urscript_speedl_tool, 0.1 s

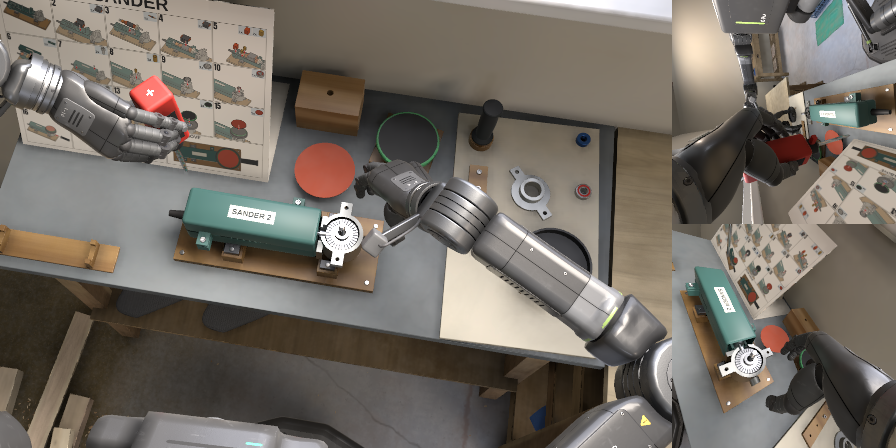R 69 1017 408, -10 99 -4, -45 -1 89, 69, tips 15 6 124, 24 91 126, 6 89 125, -10 40 66, -22 39 60. L -229 861 468, 58 69 45, -60 -2 80, 35, tips 16 -21 124, 21 -72 126, 3 -72 125, -12 -71 121, -27 -88 110. Base. Camera 1143, 0 93 36, 100 0 0

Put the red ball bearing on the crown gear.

speedl(in_tool([-0.220, -0.051, 0.021, -0.02, -0.07, 0.08]), a=5) # right
rq_move(131) # right
set_thumb([-0.001, 0.038, -0.001]) # right
set_index([0.000, -0.010, -0.001]) # right
set_middle([0.000, -0.047, 0.002]) # right
set_ring([0.000, 0.000, 0.000]) # right
set_little([0.000, 0.000, 0.000]) # right
speedl(in_tool([-0.002, -0.002, 0.001, 0.00, 0.00, 0.00]), a=5) # left
rq_move(200) # left
set_thumb([0.000, 0.000, 0.000]) # left
set_index([0.000, 0.000, 0.000]) # left
set_middle([0.000, 0.000, 0.000]) # left
set_ring([0.000, 0.000, 0.000]) # left
set_little([0.000, 0.000, 0.000]) # left
set_base([0.000, 0.000, 0.00])
